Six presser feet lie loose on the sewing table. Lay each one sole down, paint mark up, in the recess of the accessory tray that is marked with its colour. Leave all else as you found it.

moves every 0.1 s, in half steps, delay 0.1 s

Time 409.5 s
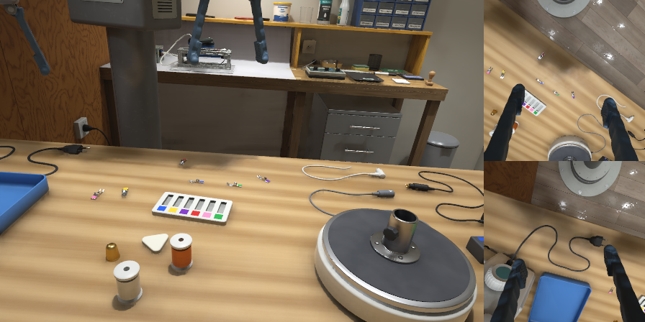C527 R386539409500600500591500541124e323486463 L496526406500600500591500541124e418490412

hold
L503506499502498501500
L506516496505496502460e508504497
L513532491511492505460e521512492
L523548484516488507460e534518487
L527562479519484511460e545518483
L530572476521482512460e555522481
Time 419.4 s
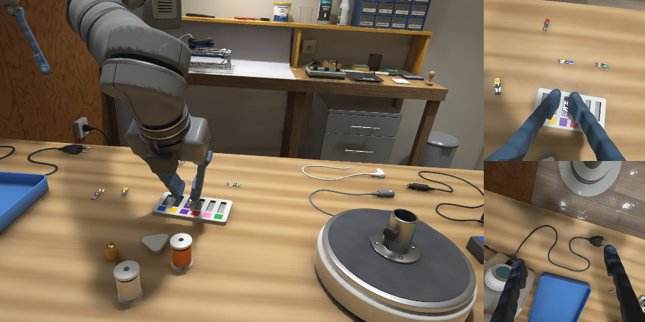C527 R386539409500600500591500541124e323486463 L481574367507587549599500486013e438501407

L377494539503462499500
L370500540502462501500
L388508533502466501500
L416514525502474501500
L450516514
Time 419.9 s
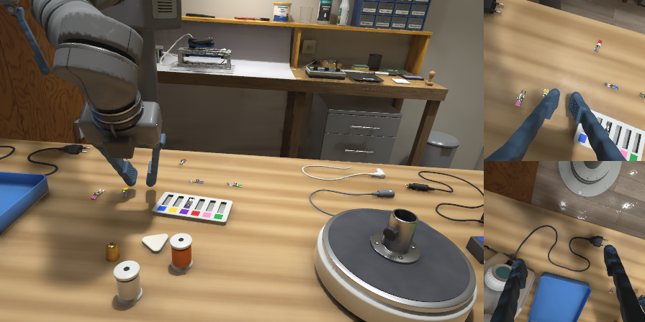C527 R386539409500600500591500541124e323486463 L459572374496587549600500509017e421500413

L476514509
hold
L497504501
hold
hold
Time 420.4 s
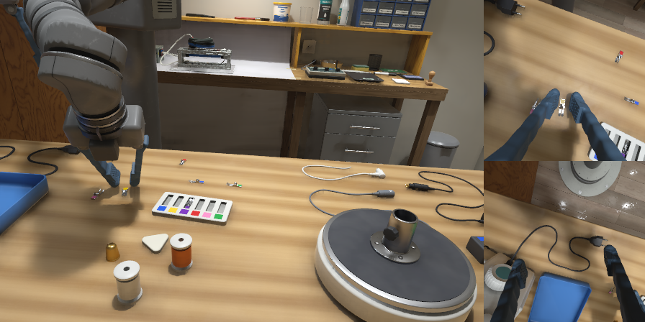C527 R386539409500600500591500541124e323486463 L452575376492587549599500515017e418502416

hold
L500506500500498500500
L500510500500498500497
L500516500
L498518499
L500518500
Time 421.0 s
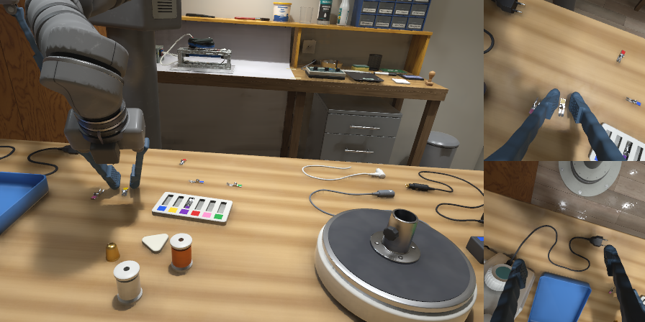C527 R386539409500600500591500541124e323486463 L452576376492587549599500516014e419504416

L500516500
L500512500
hold
L500510500500500500496
hold
L500510500500500500496
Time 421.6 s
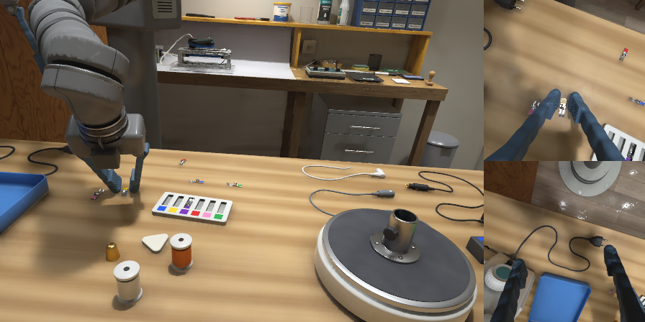C527 R386539409500600500591500541124e323486463 L452578376492587549599500516014e419505416

L500510500500500500505
hold
hold
L500510500500500500505
hold
hold
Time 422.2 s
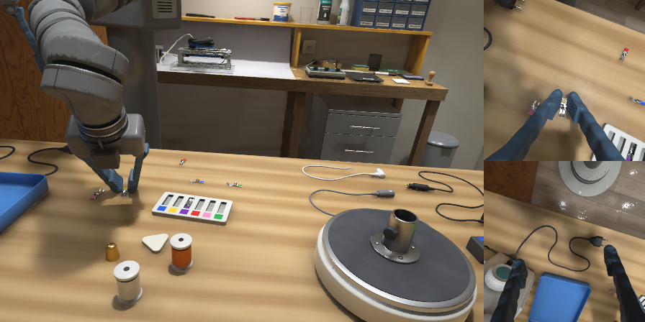C527 R386539409500600500591500541124e323486463 L452578375492587549599500516008e419505416

hold
hold
hold
L500500500
hold
hold
hold
L500502500500500500510
L500502500500500500507
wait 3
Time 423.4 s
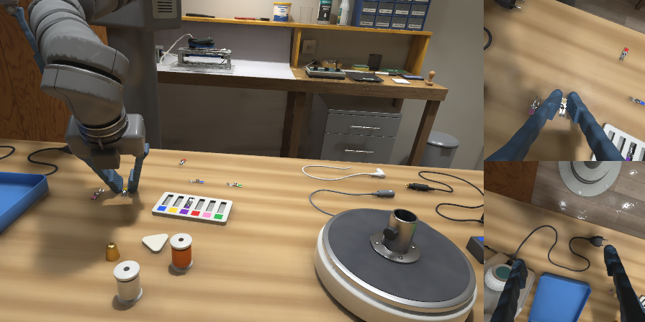C527 R386539409500600500591500541124e323486463 L453578375492587549599499516014e419505416

hold
hold
L497508501
L497510501500500500495
hold
L499510502
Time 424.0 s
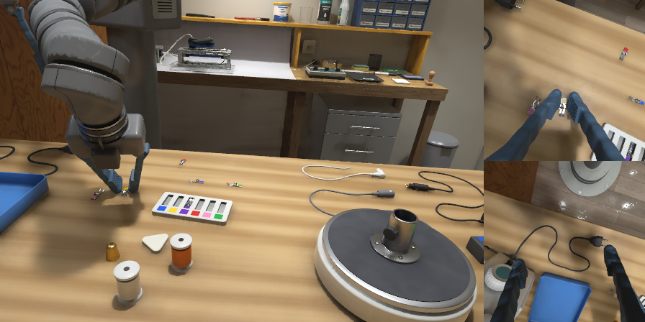C527 R386539409500600500591500541124e323486463 L452578375492587549599500516009e419505416

hold
L499510502500500500497
hold
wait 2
L501500503502500501500
L504492502
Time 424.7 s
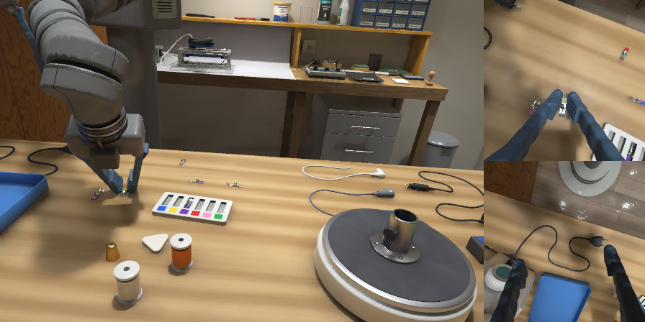C527 R386539409500600500591500541124e323486463 L452578375492587549599500516007e419505416

L516480499502504501500
L533468491500510500500
L561466482500522500500
L589470474498530499500
L606480469498536499500
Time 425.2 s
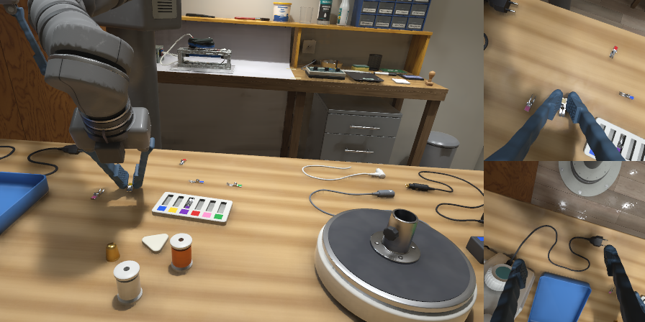C527 R386539409500600500591500541124e323486463 L456574374494587550599500511007e421502414

L612492467498538499500
L596504473500534500500
L573512478500526500500
L543514487
L521510492498508499500
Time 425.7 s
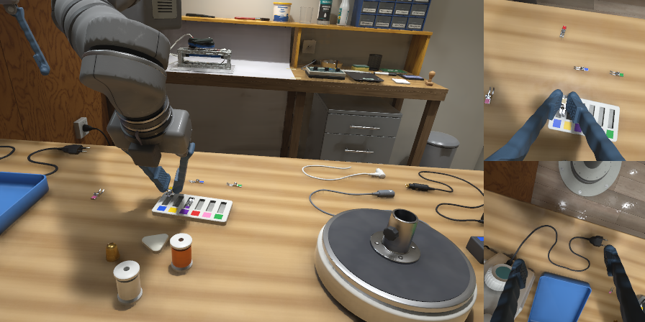C527 R386539409500600500591500541124e323486463 L476573369506587550599500488007e433502409

L508506497
hold
hold
hold
hold
L497504501
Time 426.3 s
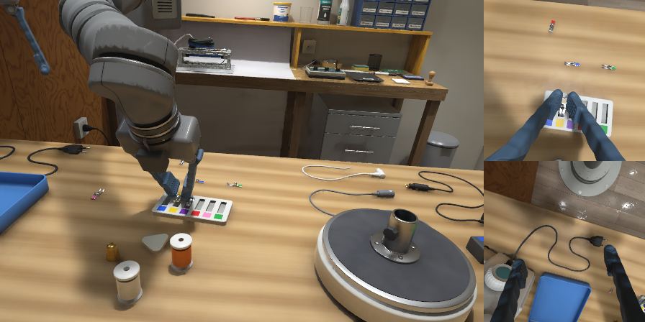C527 R386539409500600500591500541124e323486463 L479574368508587549599500485007e435503408

L497506501
L500508500
L500506500
hold
L500502500
